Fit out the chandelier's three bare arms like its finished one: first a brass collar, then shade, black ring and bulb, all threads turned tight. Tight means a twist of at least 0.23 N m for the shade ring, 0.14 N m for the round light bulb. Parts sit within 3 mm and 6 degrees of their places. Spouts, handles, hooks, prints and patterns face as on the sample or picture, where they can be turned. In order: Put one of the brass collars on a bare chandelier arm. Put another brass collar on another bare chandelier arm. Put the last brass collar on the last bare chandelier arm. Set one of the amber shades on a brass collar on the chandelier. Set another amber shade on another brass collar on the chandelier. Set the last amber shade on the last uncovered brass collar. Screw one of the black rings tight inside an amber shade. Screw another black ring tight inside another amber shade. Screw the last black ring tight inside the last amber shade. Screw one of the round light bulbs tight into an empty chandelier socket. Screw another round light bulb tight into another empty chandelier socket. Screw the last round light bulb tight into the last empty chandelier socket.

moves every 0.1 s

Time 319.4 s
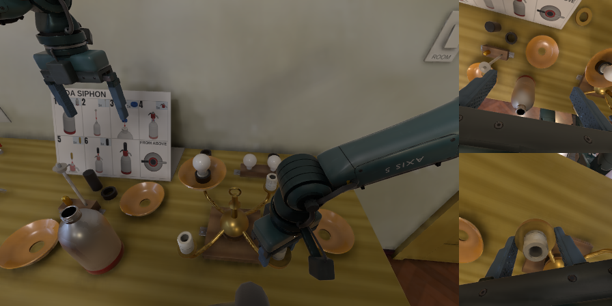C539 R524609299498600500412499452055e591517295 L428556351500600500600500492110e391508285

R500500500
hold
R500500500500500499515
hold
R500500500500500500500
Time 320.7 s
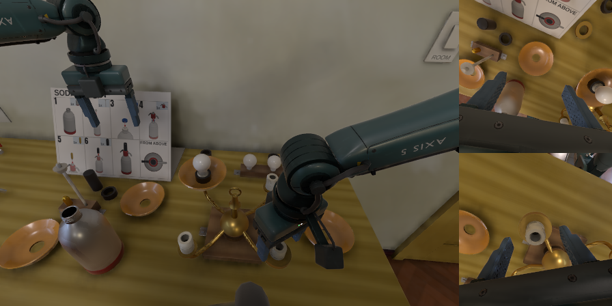C539 R524600299499600500412499452070e593511292 L433564355498600501600501508084e396511292

R536465508500508500500 L531548527504474503500
R550473512499511500500 L532548527504474503500
R557483514499513500500e544505459 L532549528504474502500
R561491515499513499500e540509459 L531549528505474502500
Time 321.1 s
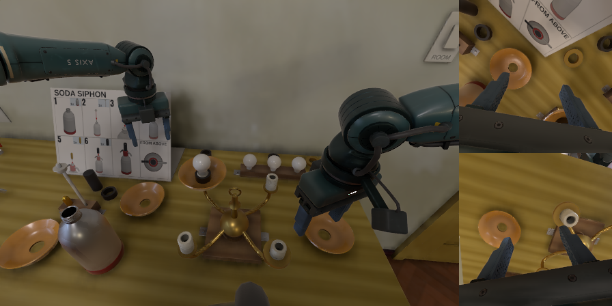C539 R543587304498600500406498466070e611510276 L448587368492600504588505548076e411518305

R562494515500513499500e535514460 L530549527506474502500
R563496516500514499500e531517462 L529550526506475502500e542535522
R562497516500514499500 L528552525505477501500
R559497515500514499500e521523471 L524553521505480501500
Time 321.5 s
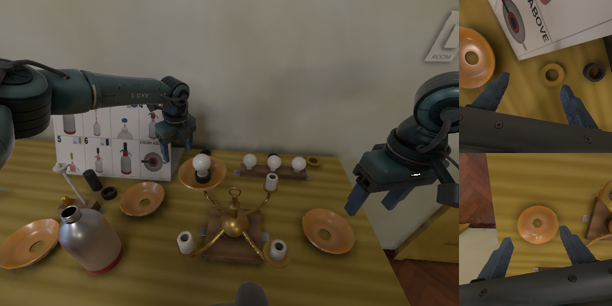C539 R569584310499600500401499485070e625517260 L460608379488599507565503576076e429532315

R555498513500512499500e516523477 L519550517504484501500
R542499510500509499500e509514485 L511538511503491501500
R526499507500506499500 L504525505502496500500
R511499504 L500512502
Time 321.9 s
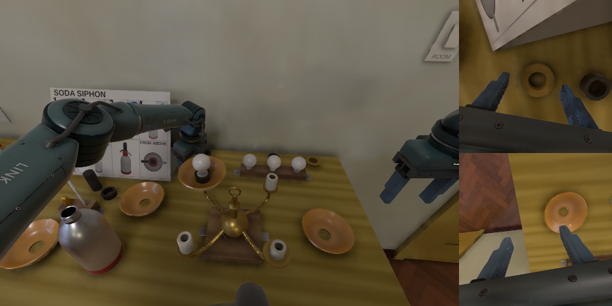C539 R587583315499600500400499498070e630524252 L466625384485599508552500586076e441546316

R504499501500501499500
R501500500
hold
L500500501
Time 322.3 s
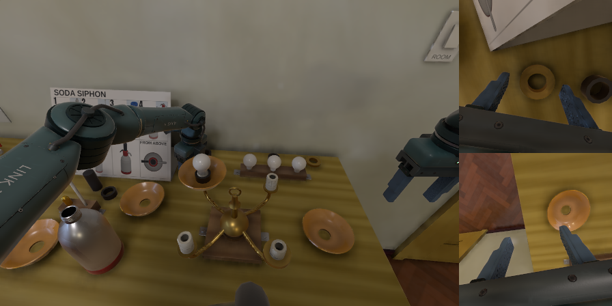C539 R588583315500600500400500499070e630524252 L466626384486599509552500586076e442546316

L500505502
L501510502500500501500
L500512502
L500511502500500500477
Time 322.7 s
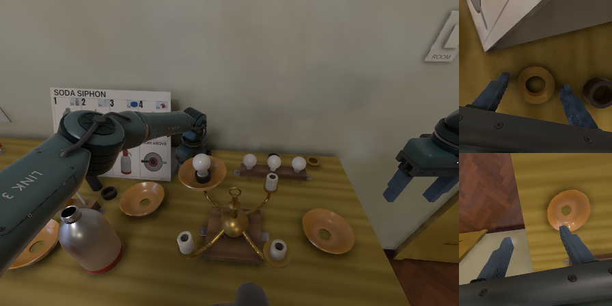C539 R588583315500600500400500499070e630524252 L466630385485598509552500586076e444549316

L500507501
hold
hold
hold
hold
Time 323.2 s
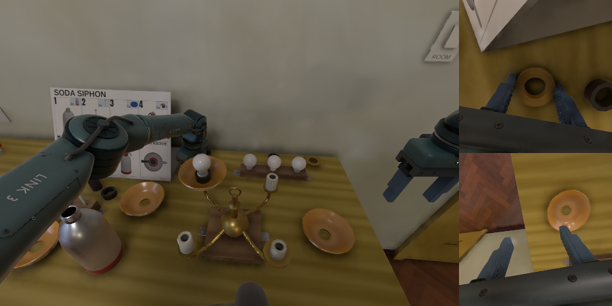C539 R588583315500600500400500499070e630524252 L466631385485599509552500586055e445551316

L500491500500500500494
L500481500
R500500500 L500463501
L500449500
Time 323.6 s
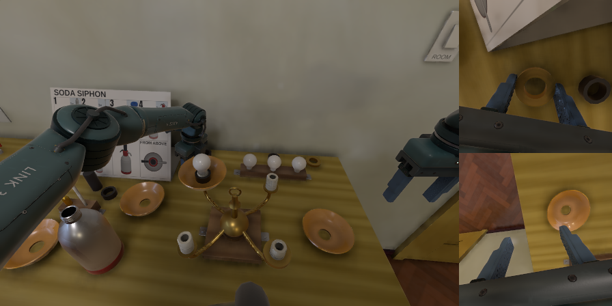C539 R588583315500600500400500499070e630524252 L466623385485598509552500586055e442545316

L501439499
L502437496500498500500
L505438489500495500500
L508441481500492499500
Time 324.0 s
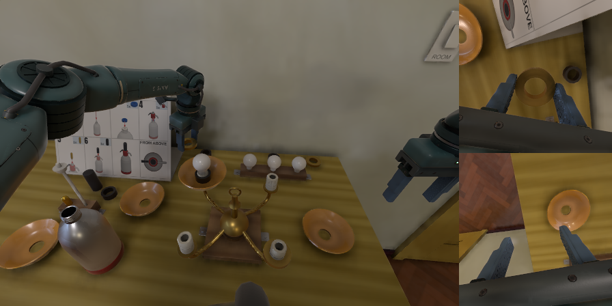C539 R588583315500600500400500499070e630524252 L467597383485598509549499587055e437529315

L514448469499488499500e488459489
L518457459499483499500
L521469449499479499500
L523480444499477498500
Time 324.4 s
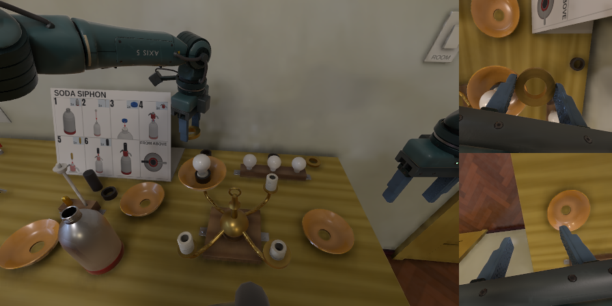C539 R588584315500600500400500499070e630524253 L474579367485599505528499596055e431513310

L524489441499476498500
L525495440499476499500e499477488
L526497439498475500500
L526497439498475500500
